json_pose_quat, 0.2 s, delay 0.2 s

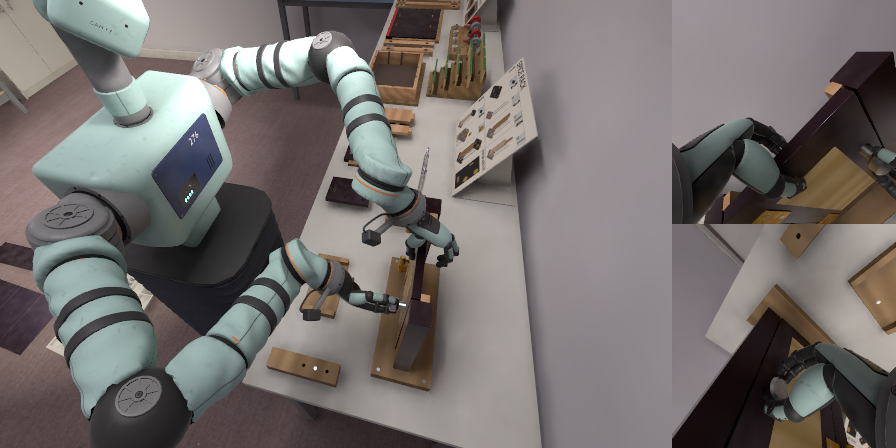R 521 -139 218, 100 1 -1, -1 23 -97, 31, tips 11 17 104, 20 61 105, 5 60 105. L 570 -62 278, 0 0 -100, -100 0 0, 37, tips 12 -14 104, 18 -63 105, 4 -64 105. Base. Camera 516 -396 795, -20 58 -79, 96 26 -6
{"right": {"position": [0.521, -0.139, 0.218], "rotation": [0.553, -0.443, 0.555, -0.435], "gripper": 0.031, "thumb": [0.011, 0.017, 0.104], "index": [0.020, 0.061, 0.105], "middle": [0.005, 0.060, 0.105]}, "left": {"position": [0.570, -0.062, 0.278], "rotation": [0.000, -0.707, 0.707, 0.001], "gripper": 0.037, "thumb": [0.012, -0.014, 0.104], "index": [0.018, -0.063, 0.105], "middle": [0.004, -0.064, 0.105]}, "base": [0.000, 0.000, 0.000]}

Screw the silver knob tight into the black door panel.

{"right": {"position": [0.522, -0.139, 0.217], "rotation": [0.309, -0.641, 0.314, -0.628], "gripper": 0.033, "thumb": [0.012, 0.017, 0.104], "index": [0.020, 0.062, 0.105], "middle": [0.005, 0.061, 0.105]}, "left": {"position": [0.573, -0.061, 0.278], "rotation": [0.001, -0.707, 0.707, 0.000], "gripper": 0.022, "thumb": [0.013, -0.029, 0.102], "index": [0.018, -0.064, 0.105]}}
